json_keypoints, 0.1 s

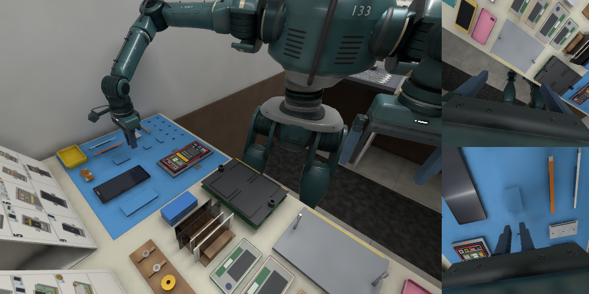R 323 -521 55, 0 0 -100, -35 -94 0, 18. L 386 157 272, 0 0 -100, 0 -100 0, 110. Base. Camera 763 -2 532, -73 -29 -62, -40 92 3
{"right": {"points": [322.6, -521.2, 175.1, 329.4, -503.0, 55.1, 316.1, -538.6, 55.0]}, "left": {"points": [385.6, 157.5, 392.2, 385.6, 92.4, 272.3, 385.6, 222.4, 272.2]}, "base": [0.0, 0.0, 0.000]}

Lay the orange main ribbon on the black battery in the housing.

{"right": {"points": [334.3, -582.1, 172.1, 341.1, -564.4, 52.0, 327.9, -600.1, 52.1]}, "left": {"points": [385.7, 157.5, 392.0, 385.8, 92.5, 272.0, 385.8, 222.5, 272.0]}}
